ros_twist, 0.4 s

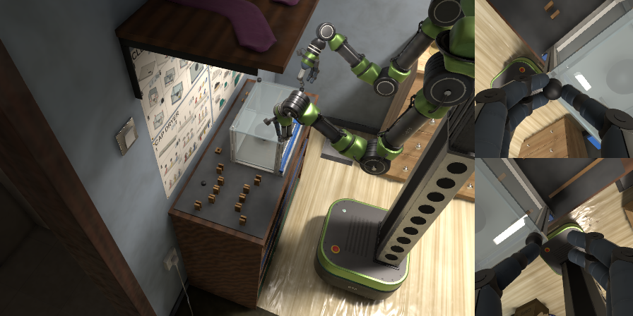R 516 -196 1070, 0 0 -100, -50 -87 0, 30, tips 0 -24 146, 12 23 147, -12 23 147. L 529 167 1058, -1 -1 -100, 71 -70 0, 11, tips 0 16 145, 12 -14 147, -12 -12 146. Base. Camera 327 1165 2105, 24 -60 -76, -93 -36 0

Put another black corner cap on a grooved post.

right_twist: {linear: {x: 0.000, y: 0.000, z: 0.000}, angular: {x: 0.00, y: 0.00, z: 0.00}}
right_gripper: {position: 0.030}
right_thumb: {thumb_x: 0.000, thumb_y: 0.000, thumb_z: 0.000}
right_index: {index_x: 0.000, index_y: 0.000, index_z: 0.000}
right_middle: {middle_x: 0.000, middle_y: 0.000, middle_z: 0.000}
left_twist: {linear: {x: 0.000, y: 0.001, z: -0.016}, angular: {x: 0.00, y: 0.00, z: 0.00}}
left_gripper: {position: 0.000}
left_thumb: {thumb_x: 0.000, thumb_y: 0.000, thumb_z: 0.000}
left_index: {index_x: 0.000, index_y: 0.000, index_z: 0.000}
left_middle: {middle_x: 0.000, middle_y: 0.000, middle_z: 0.000}
cmd_vel: {linear: {x: 0.000, y: 0.000}, angular: {z: 0.000}}
